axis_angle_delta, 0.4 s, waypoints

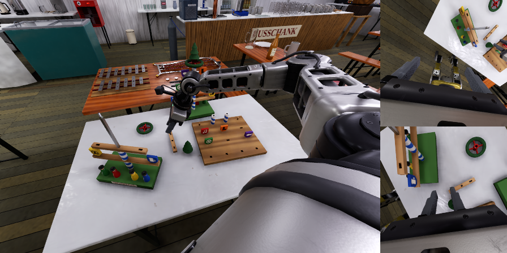R 472 -228 195, 26 34 -90, 80 -60 0, 32. L 385 120 502, 0 0 -100, 0 -100 0, 110. Base. Head -38 45. Camera 104 -50 597, 56 -43 -71, -61 -79 0

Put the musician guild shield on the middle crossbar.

right position: -0.2 -13.3 -7.6; rotation: -0.73 0.48 0.49 15.8
left position: 0.0 0.0 0.0
